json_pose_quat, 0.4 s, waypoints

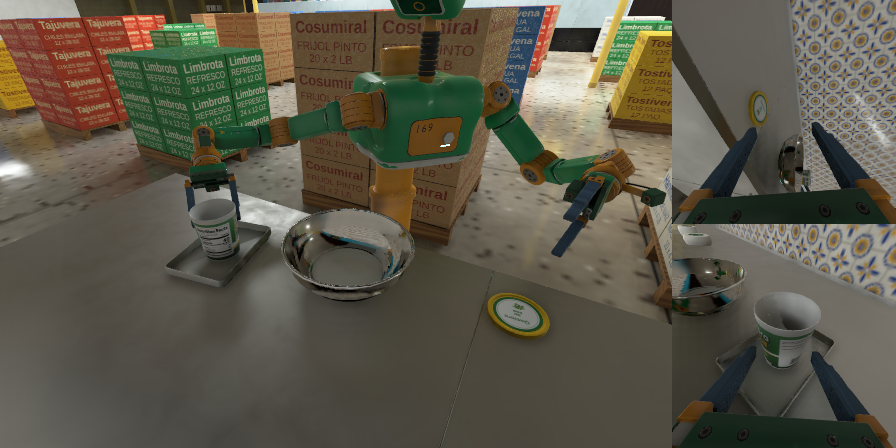R 170 -538 964, 86 7 -51, 9 -100 1, 80. L 474 78 1009, 46 -85 -27, 13 -24 96, 80. Camera 844 -422 1347, -82 19 -54, 24 97 -2
{"right": {"position": [0.170, -0.538, 0.964], "rotation": [0.017, -0.868, -0.040, -0.494], "gripper": 0.080}, "left": {"position": [0.474, 0.078, 1.009], "rotation": [0.586, 0.772, 0.196, 0.147], "gripper": 0.080}}

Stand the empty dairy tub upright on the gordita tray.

{"right": {"position": [0.116, -0.542, 1.021], "rotation": [0.017, -0.867, -0.041, -0.496]}, "left": {"position": [0.474, 0.078, 1.010]}}
